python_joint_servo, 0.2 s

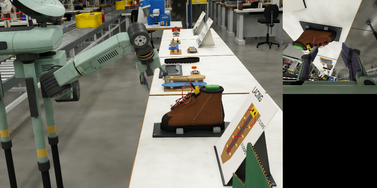R joints 93 108 -66 79 -44 100 97, 617 -298 275, 28 47 -84, -96 14 -24, 70. Torso joints 617. Base. Camera 463 -1659 647, 7 95 -29, 100 -8 -5
arm.servo_j([1.632, 1.890, -1.147, 1.372, -0.776, 1.750, 1.698])
arm.gripper.move(0.070)
torso.move(0.617)
base.move(0.000, 0.000, 0.000)

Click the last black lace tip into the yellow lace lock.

arm.servo_j([1.638, 1.918, -1.149, 1.373, -0.788, 1.772, 1.702])
